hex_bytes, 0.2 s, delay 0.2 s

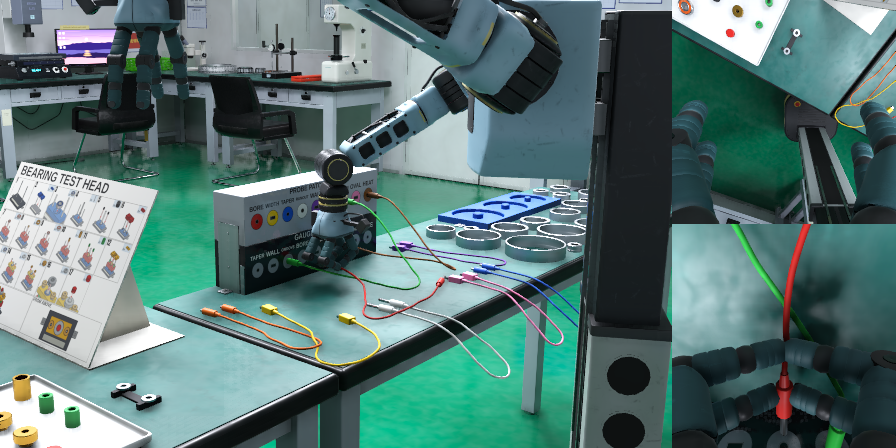R -6 511 1674, -1 100 1, -63 0 -77, 0, tips 19 -5 108, 19 6 108, -19 11 107, -19 -11 107. L -237 95 1094, 0 100 0, 20 0 98, 112, tips 19 66 131, 19 -66 131, -19 -66 131, -19 66 131. Base. Camera 538, 0 24 97, 100 0 0

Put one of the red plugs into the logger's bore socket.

7B98007EA80C78D800FFF800800800800800800800800800800800800800800800800800800000800800800800800800800800800800800800800800800
